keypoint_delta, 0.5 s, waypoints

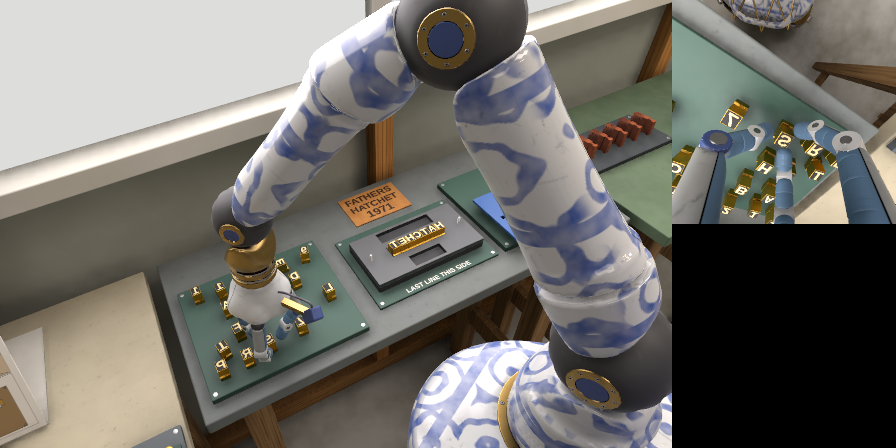R -146 637 412, -4 100 -3, -86 -5 -50, 26, tips 0 -21 146, 18 11 147, -18 11 146. Base. Camera 665, -4 69 72, 100 6 0

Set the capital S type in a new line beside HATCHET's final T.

R501501500491499496507500506t500505500i495497500m503498501 B500500500
